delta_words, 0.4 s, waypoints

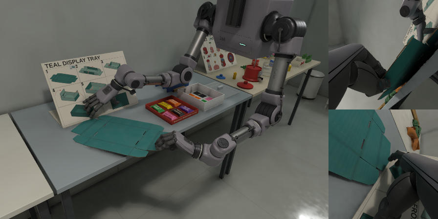R -271 590 1018, -28 92 29, -65 4 -75, 96, tips 17 -38 106, 29 132 105, 5 133 105, -19 134 101, -45 125 81. L 13 586 744, -91 41 -3, 40 88 -24, 0, tips 17 -42 124, 21 -55 127, 5 -52 124, -11 -48 122, -28 -49 110. Base. Camera 1378, 3 49 87, 100 -6 0

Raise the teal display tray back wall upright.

R left 10 down 4 near 1 cw 1 tipright 1t496501500i499500501r501493506l500500500 L left 5 down 1 near 31 cw 2 open 1t503467481i498525488m500507496r500506497l500500500 B500500501
